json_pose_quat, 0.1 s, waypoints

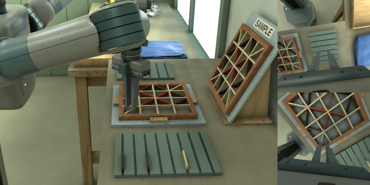R 478 -68 51, 0 0 -100, 74 -67 0, 18. L 530 372 156, 0 0 -100, 0 100 0, 30. Camera 455 -1127 602, 4 90 -43, 100 -4 0
{"right": {"position": [0.478, -0.068, 0.051], "rotation": [0.000, -0.913, -0.407, -0.002], "gripper": 0.018}, "left": {"position": [0.530, 0.372, 0.156], "rotation": [0.001, 0.000, 1.000, -0.001], "gripper": 0.030}}

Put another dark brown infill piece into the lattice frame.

{"right": {"position": [0.470, -0.139, 0.058], "rotation": [0.000, -0.869, -0.496, -0.001]}, "left": {"position": [0.530, 0.372, 0.155], "rotation": [-0.007, -0.001, 1.000, -0.001]}}
